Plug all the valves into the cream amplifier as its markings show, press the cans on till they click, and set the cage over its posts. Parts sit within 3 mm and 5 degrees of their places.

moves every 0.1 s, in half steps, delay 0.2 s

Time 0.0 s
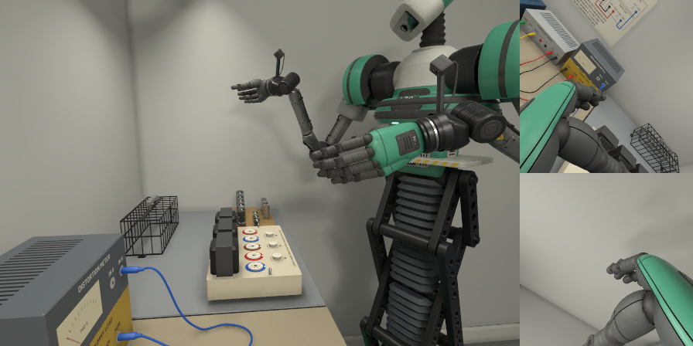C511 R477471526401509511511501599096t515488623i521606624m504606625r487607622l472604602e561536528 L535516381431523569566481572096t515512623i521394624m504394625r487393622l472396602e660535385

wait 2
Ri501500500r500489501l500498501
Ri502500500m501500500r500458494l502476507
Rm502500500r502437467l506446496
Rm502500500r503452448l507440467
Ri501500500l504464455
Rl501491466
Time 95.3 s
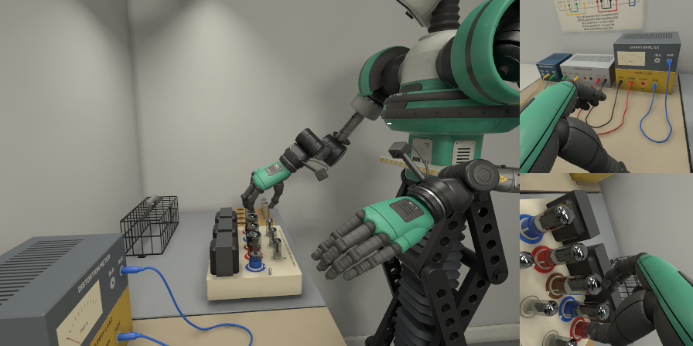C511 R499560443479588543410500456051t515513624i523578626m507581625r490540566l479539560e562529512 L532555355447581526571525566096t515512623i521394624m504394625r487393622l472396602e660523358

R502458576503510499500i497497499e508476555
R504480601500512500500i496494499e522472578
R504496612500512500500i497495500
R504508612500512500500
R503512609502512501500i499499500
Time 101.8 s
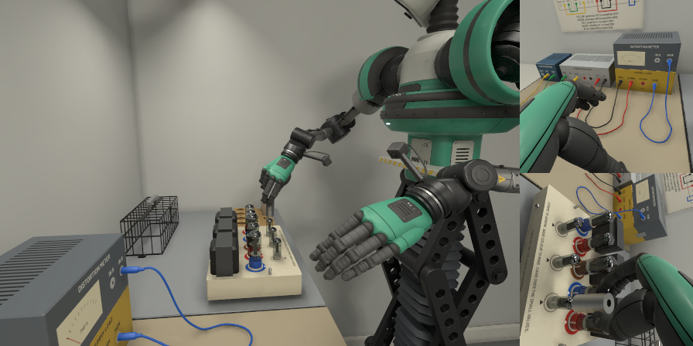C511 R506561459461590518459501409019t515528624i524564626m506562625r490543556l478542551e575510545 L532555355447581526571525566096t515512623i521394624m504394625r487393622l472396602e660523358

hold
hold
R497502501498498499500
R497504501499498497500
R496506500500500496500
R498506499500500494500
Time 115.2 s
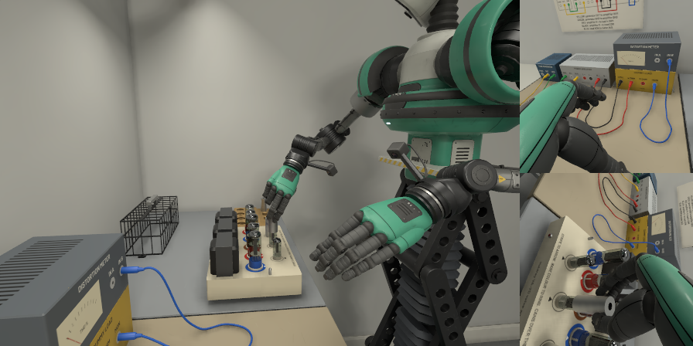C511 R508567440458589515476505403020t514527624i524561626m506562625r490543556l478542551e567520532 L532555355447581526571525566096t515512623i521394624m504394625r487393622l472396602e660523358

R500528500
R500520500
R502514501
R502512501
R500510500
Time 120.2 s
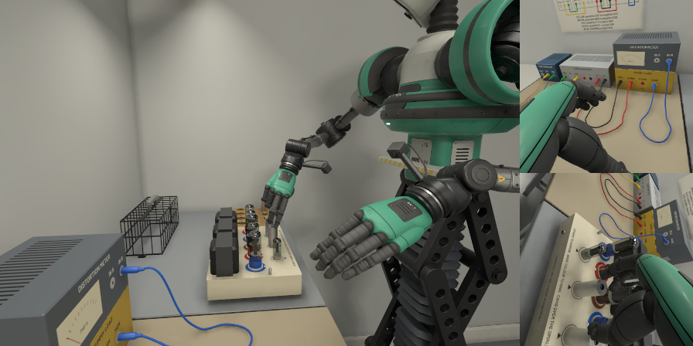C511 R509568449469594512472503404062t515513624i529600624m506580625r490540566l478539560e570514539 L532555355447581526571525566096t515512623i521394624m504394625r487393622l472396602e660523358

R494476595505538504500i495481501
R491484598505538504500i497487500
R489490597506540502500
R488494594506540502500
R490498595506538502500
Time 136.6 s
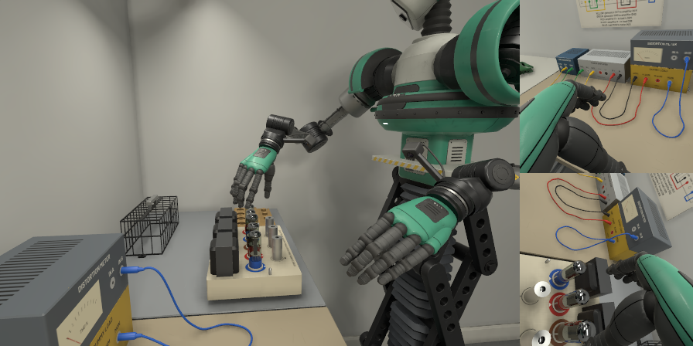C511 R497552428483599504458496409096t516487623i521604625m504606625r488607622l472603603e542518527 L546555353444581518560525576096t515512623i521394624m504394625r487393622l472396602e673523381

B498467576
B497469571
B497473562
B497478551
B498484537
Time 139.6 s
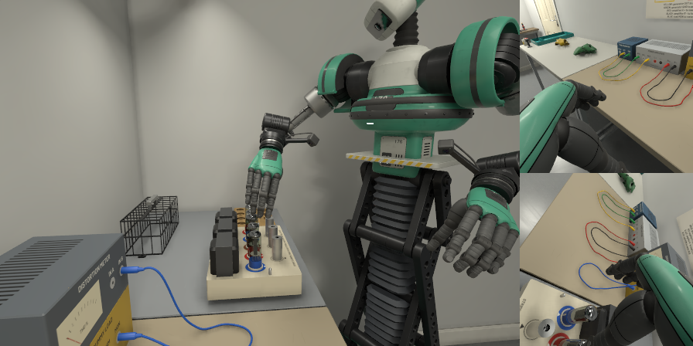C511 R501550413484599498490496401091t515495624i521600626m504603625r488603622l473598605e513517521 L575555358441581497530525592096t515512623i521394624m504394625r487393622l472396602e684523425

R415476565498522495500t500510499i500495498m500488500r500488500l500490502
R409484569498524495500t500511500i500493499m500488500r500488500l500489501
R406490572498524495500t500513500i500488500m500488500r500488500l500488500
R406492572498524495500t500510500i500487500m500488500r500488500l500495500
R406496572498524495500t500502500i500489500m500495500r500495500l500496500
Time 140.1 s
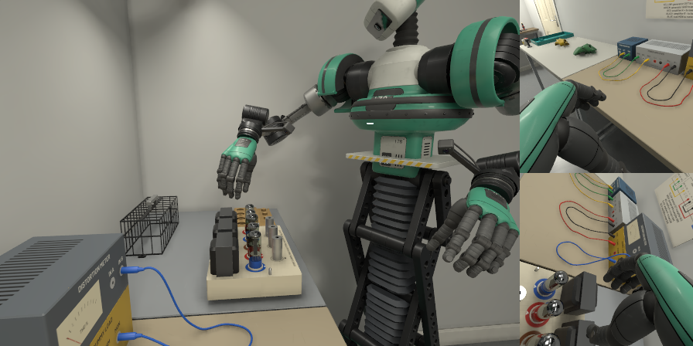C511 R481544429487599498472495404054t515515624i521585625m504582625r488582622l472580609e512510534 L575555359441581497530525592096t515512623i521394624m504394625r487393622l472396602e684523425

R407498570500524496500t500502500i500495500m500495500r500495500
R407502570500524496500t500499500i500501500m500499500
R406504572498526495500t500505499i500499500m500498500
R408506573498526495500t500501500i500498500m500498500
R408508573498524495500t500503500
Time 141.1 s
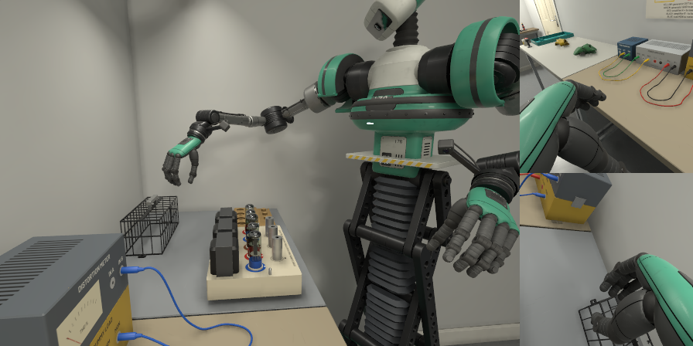C511 R435546466497600498434497425035t515522624i521572625m504573625r488574622l472576609e512501544 L575555358441581497530525592096t515512623i521394624m504394625r487393622l472396602e684523425

R409520571500526496500
R409522569499524497500
R410528567499524497500
R416540563499524497500
R429546553500522496500
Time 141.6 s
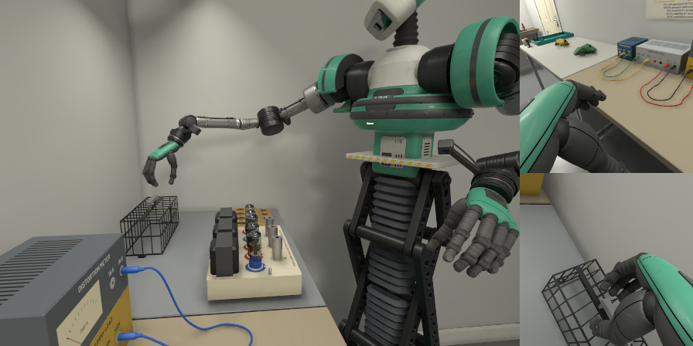C511 R413551484501600496420499441038t515520624i521573625m504573625r488574622l472576609e507502535 L575555358441581497530525592096t515512623i521394624m504394625r487393622l472396602e684523425

R456544534501514498500
R479532515502508501500
R493518506
hold
hold
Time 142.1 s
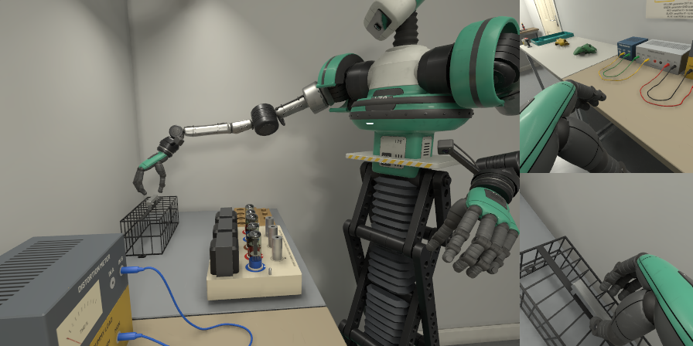C511 R403560492503600495413500450038t515520624i521573625m504574625r488574622l472576609e503501523 L575555358441581497530525592096t515512623i521394624m504394625r487393622l472396602e684523425

hold
hold
R499502497t500503500i500499500r500499500l500498500
R499506497t501511498i500495499m500497499
R501514498t500503500i500498500m500499500r500499500
R501520498t501510498i500494499m500497500
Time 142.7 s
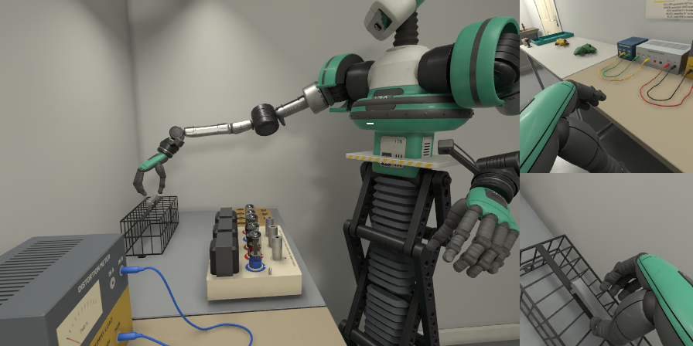C511 R403561492502600496413500450037t515521624i521572625m504574625r488573622l472575609e503501523 L575555358441581497530525592096t515512623i521394624m504394625r487393622l472396602e684523425

R499522497t499495501i500502501m500500501
R497520497500498500500
R498516499
R501512498
hold
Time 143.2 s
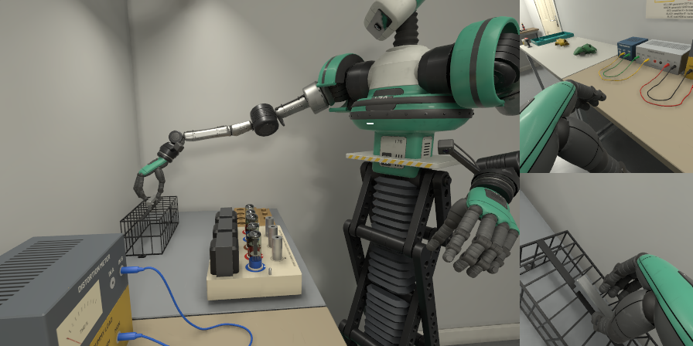C511 R402566491503600495414500450032t515524624i521571626m504572625r488572622l472574609e502500517 L575555358441581497530525592096t515512623i521394624m504394625r487393622l472396602e684523425

R500502500
hold
R500500500
hold
Rt501511501i501495501m500494501r499495501l501507500
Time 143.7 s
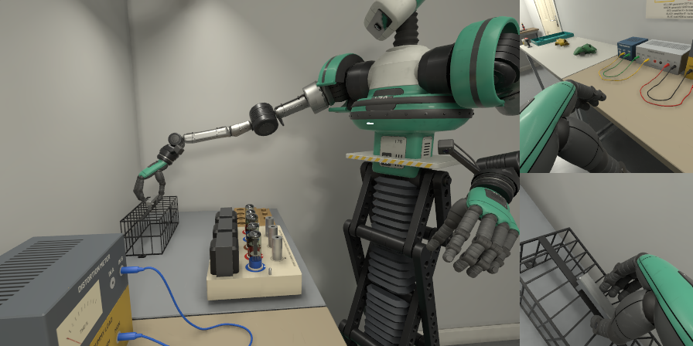C511 R402567491503600495414500449034t515522624i521571626m504572625r488572622l472574609e502500517 L575555358441581497530525592096t515512623i521394624m504394625r487393622l472396602e684523425

Rt503520497i501488497m500489496r499489497
Rt503522495i501488497m500489496r499489497l500506500
Rt504524491i500488496m500489495r500489496l500503500
Rt503524491m501490495r501490496
Rt501524490i499489496m501490494r502490495
Rt500525489m501490494r502490495
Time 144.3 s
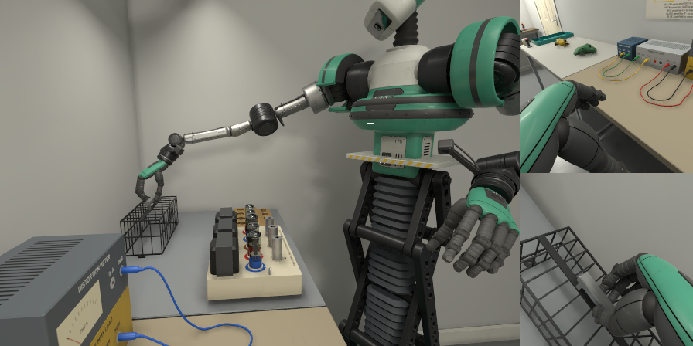C511 R402567491503600495414500450012t518536624i523566625m504559622r487558618l472582610e502500517 L575555358441581497530525592096t515512623i521394624m504394625r487393622l472396602e684523425

Rr501491494
Rr501491494
hold
hold
hold
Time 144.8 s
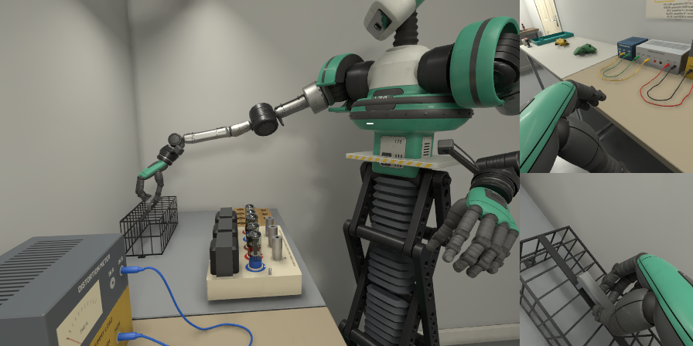C511 R402567491503600495414500449011t518536624i523566625m505558621r488551614l473583610e502500517 L575555358441581497530525592096t515512623i521394624m504394625r487393622l472396602e684523425

R500496500
R500494500
hold
hold
hold
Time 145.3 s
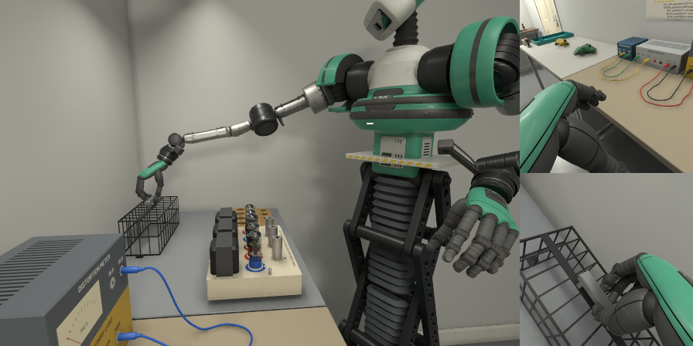C511 R402567491503600495414500449011t519536624i523566625m505558621r489550614l473583610e502501517 L574555358441581497530525592096t515512623i521394624m504394625r487393622l472396602e684523425

R500490500
R500480500
R500464500
R505448498
R522424489e513496568
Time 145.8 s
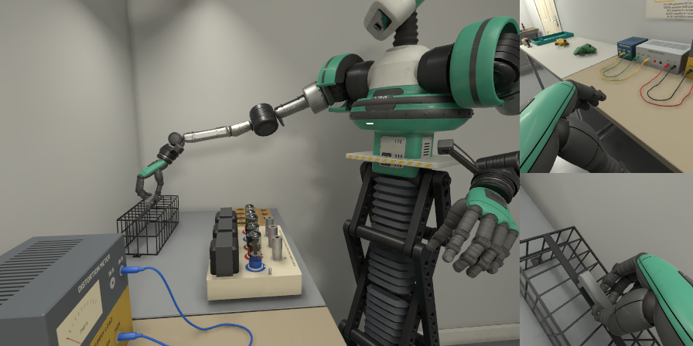C511 R402566491503600495414500449011t519536624i523566625m505557621r489549613l473583610e502501518 L574555358441581497530525592096t515512623i521394624m504394625r487393622l472396602e684523425

R542412481498498499500e518492583
R562412469499498497500
R573422463497498497500
R580432457
R584440457499498497500
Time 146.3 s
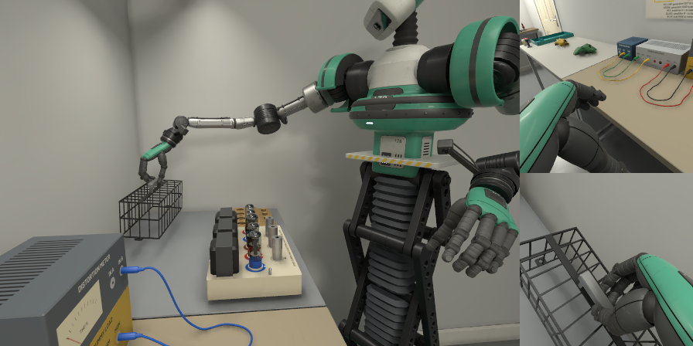C511 R411547486503600496414500449011t519536624i523566625m505557620r489548612l473583610e507499538 L574555359441581497530525592096t515512623i521394624m504394625r487393622l472396602e684522425

R587446455500498496500
R587450455
R590454454497498497500
R590454454497496497500
R590456452
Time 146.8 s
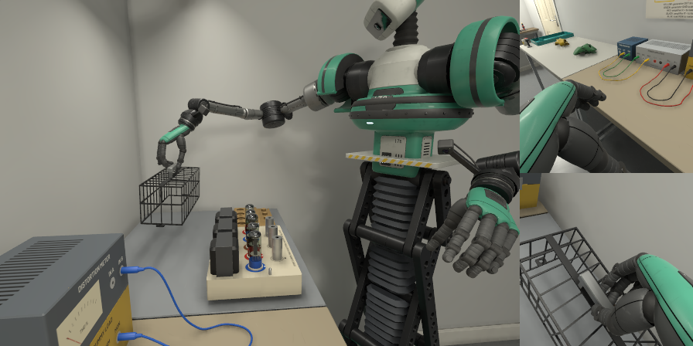C511 R430535476505600496415502448011t519536624i523566625m505557620r489548612l473583610e511495548 L574555358441581497530525592096t515512623i521394624m504394625r487393622l472396602e684522425

R590460452500498496500
R593464451e500486506
R593466451499498497500
R593470451499498497500
R594472450
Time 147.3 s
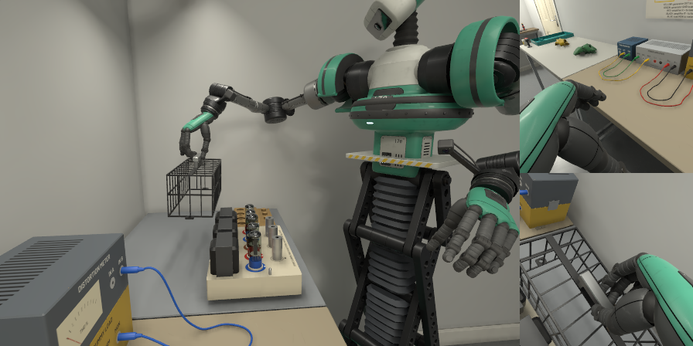C511 R453526464507600495416503446011t519536624i523566625m505557620r489548612l473583610e513490553 L575555358441581497530525592096t515512623i521394624m504394625r487393622l472396602e684523425

R594476450499498497500
R596478450499496497500
R596482450500496496500
R596488450
R593498451
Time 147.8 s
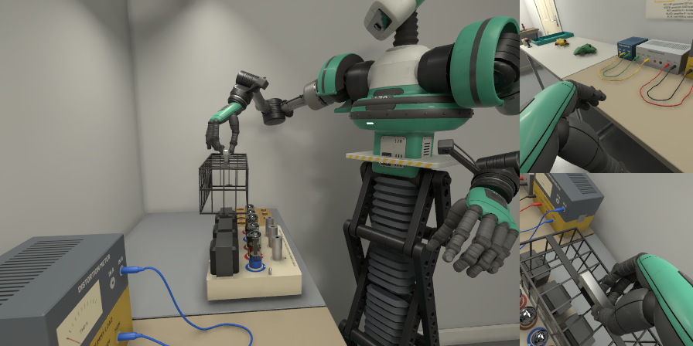C511 R479520450508600494417504445011t519536624i523566625m505557620r489548612l473583610e511495547 L575555358441581497530525592096t515512623i521394624m504394625r487393622l472396602e684523425

R587506455499498497500
R562516469
R535520484
R513514494
hold
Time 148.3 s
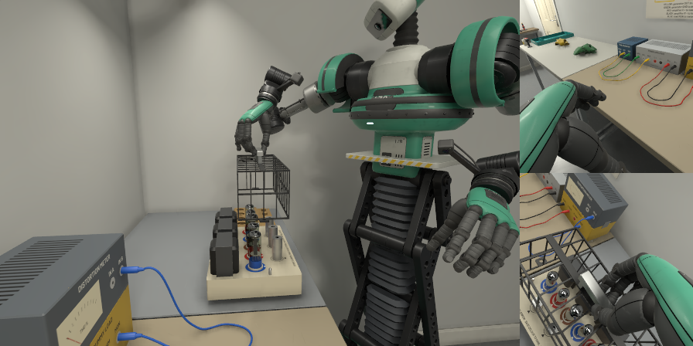C511 R499522440510599494417505444011t519536624i523566625m505557620r489548612l473583610e509503537 L575555358441581497530525592096t515512623i521394624m504394625r487393622l472396602e684523425

hold
hold
hold
R500498500
hold
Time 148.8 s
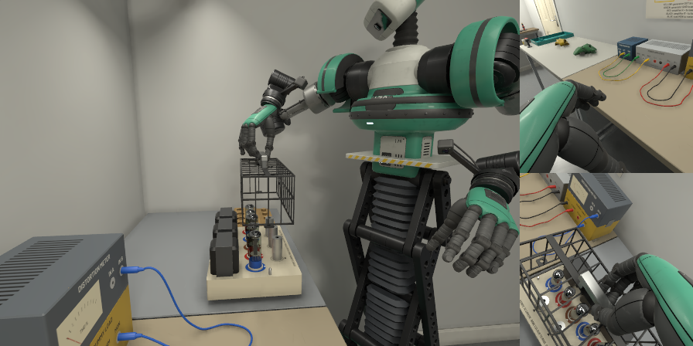C511 R500523439510599494417505444011t519536624i523566625m505557620r489548612l473583610e509503537 L575555358441581497530525592096t515512623i521394624m504394625r487393622l472396602e684523425

R499500502
R499504502
R501512503499498497500
R501522503
R501536503
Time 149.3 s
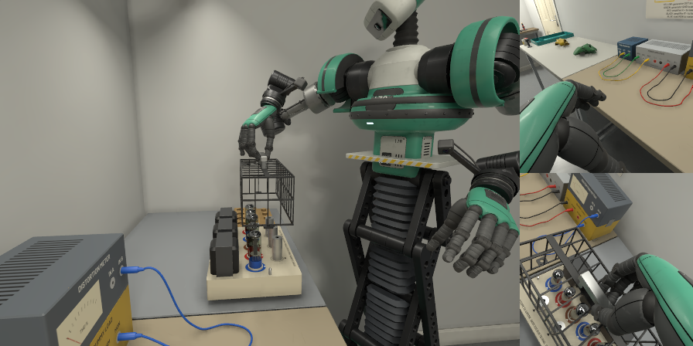C511 R500525440510599494418505444011t519536624i523566625m505557620r489548612l473583610e510503538 L575555358441581497530525592096t515512623i521394624m504394625r487393622l472396602e684523425

R502550501
R502560501
R502560501
R500558500
R502554501
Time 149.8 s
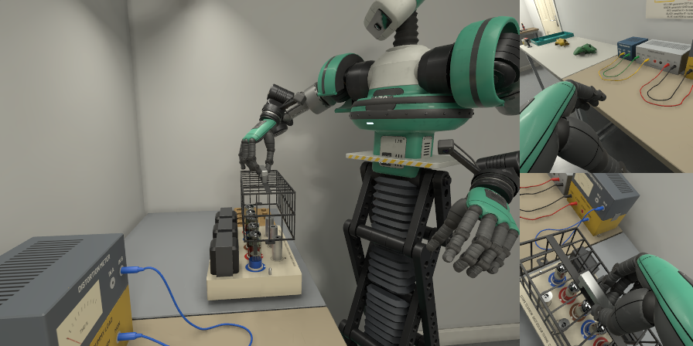C511 R500537440512599494418506443011t519536624i522566625m505557620r489548612l473583610e513506541 L575555358441581497530525592096t515512623i521394624m504394625r487393622l472396602e684523425

R502540501
R502526501
R500510500
hold
hold
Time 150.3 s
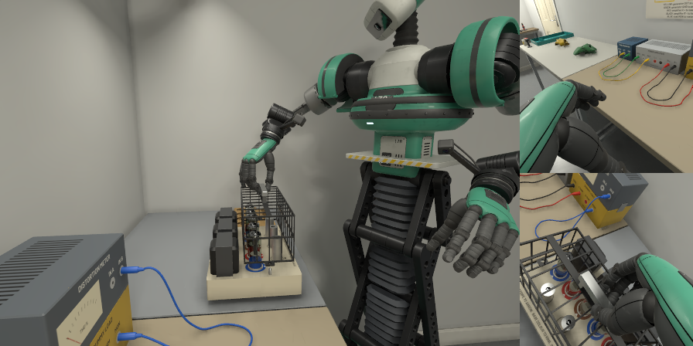C511 R500548440512599494418506443011t519536624i522566625m505557620r489548612l473583610e515508542 L575555358441581497530525592096t515512623i521394624m504394625r487393622l472396602e684523425

R500496500498498499500
R500498500
hold
R500500500
R500502500
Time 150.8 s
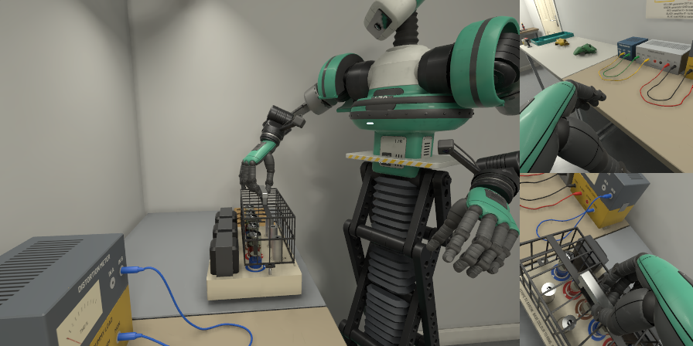C511 R500548440512599493419506442011t520536624i522566625m505557620r489548612l473583610e515508543 L575555358441581497530525592096t515512623i521394624m504394625r487393622l472396602e684523425

R500504500
R500508500
R500510500
R500512500
R500510500
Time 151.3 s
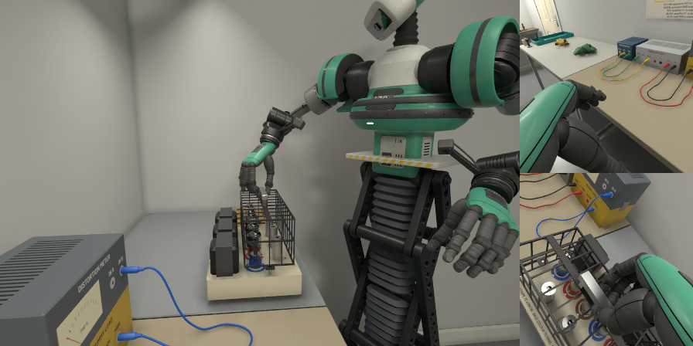C511 R500550440512599493419506442011t520536624i522566625m505557620r489548612l473583610e516508543 L575555358441581497530525592096t515512623i521394624m504394625r487393622l472396602e684523425

R502510501e498496504
R502506501
R500502500
hold
hold
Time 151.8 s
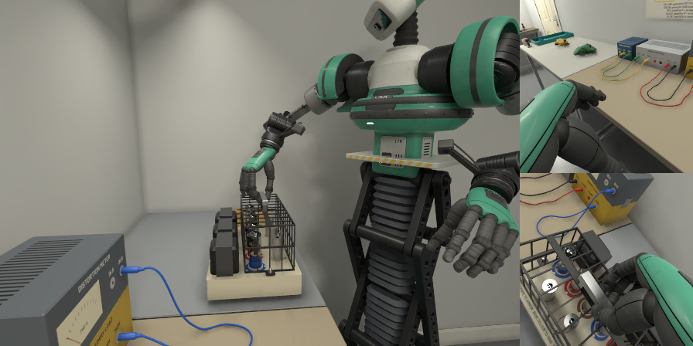C511 R500553440512599493419506442011t520536624i522566625m505557620r489548612l473583610e516508543 L575555358441581497530525592096t515512623i521394624m504394625r487393622l472396602e684523425

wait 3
R502500501
hold
hold
Rt499513496i500494499m500496498r500497499
Rt500499500i500499500m500499500r500499500
Ri500501500m500501500r500501500l500501500
Rt500499500i500502500m500502500r500502500l500502500
Rt499499500i500502500m500502500r500503500l500503500
Rt499498500i500502500m500503500r500503501l501501500
R500498500t498488500i500509500m500512503r499514505l500507499
R500496500t497483500i499515500m500519504r499523507l500512497
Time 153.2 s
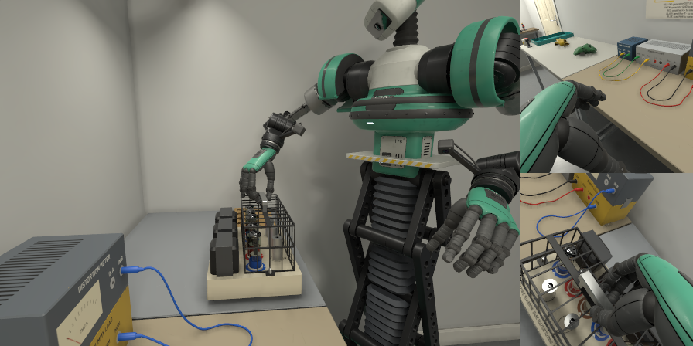C511 R500553440512599493419506442016t520533624i523569625m505559621r489550612l473585609e516509543 L575555358441581497530525592096t515512623i521394624m504394625r487393622l472396602e684523425

R500492500t497480500i499518500m500522503r499528507l499514495
R500486500t497486500i499511500m500514502
R500468500i499503500r500511502l500503499
R501450498i499498500r500505500
R504434491i500496500r500503500l500498501
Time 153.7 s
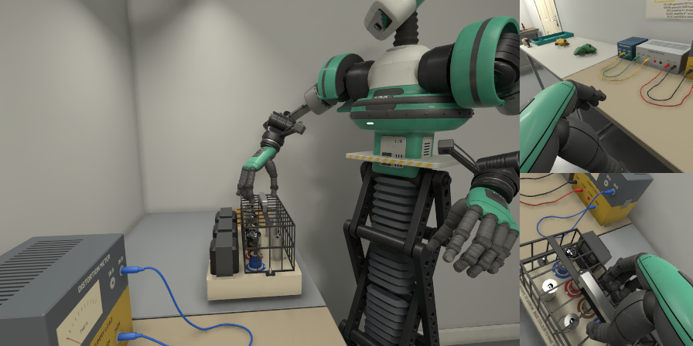C511 R500552440512599493419506442059t516512625i522588625m505583625r488580621l472600605e516508543 L575555358441581497530525592096t515512623i521394624m504394625r487393622l472396602e684523425

R512428481l500497501
R519426473l500497502
R522432468l500497501
R519448473l500496502
R514466482l500496502
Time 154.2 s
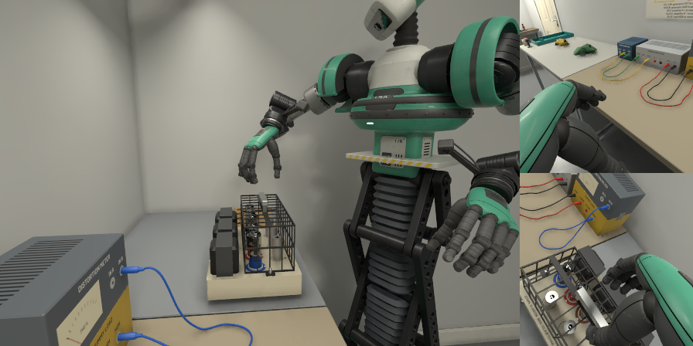C511 R502536437512599493419506442061t515509625i521585625m505584625r487585621l472597606e512508538 L575555359441581497530525592096t515512623i521394624m504394625r487393622l472396602e684523425

R507484492500498500500l500496502
Rl500497501
Rl500497501
Rl500499500
Rl500498500
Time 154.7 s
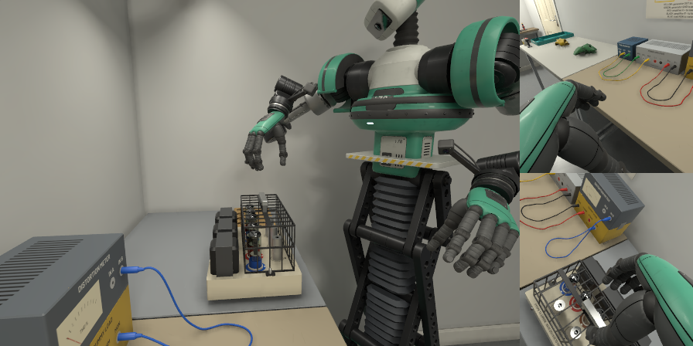C511 R505528433512599493419506442061t515509625i521585625m505584625r487585621l472590609e510509531 L575555358441581497530525592096t515512623i521394624m504394625r487393622l472396602e684523425

Rl500498500
hold
hold
hold
hold
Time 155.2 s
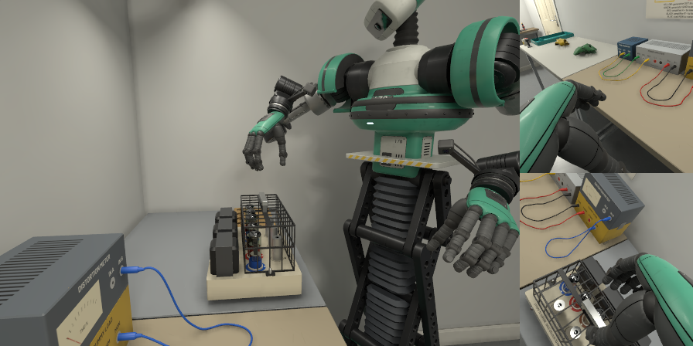C511 R505528433512599493419506442061t515509625i521585625m505584625r487585621l472587609e510509531 L575555358441581497530525592096t515512623i521394624m504394625r487393622l472396602e684523425

hold
hold
hold
hold
hold
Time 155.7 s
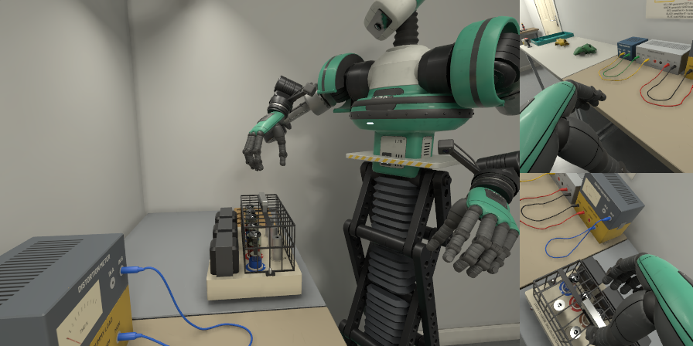C511 R505529433512599493419506442061t515509625i521585625m505584625r487585621l472587609e510509531 L575555358441581497530525592096t515512623i521394624m504394625r487393622l472396602e684523425

done
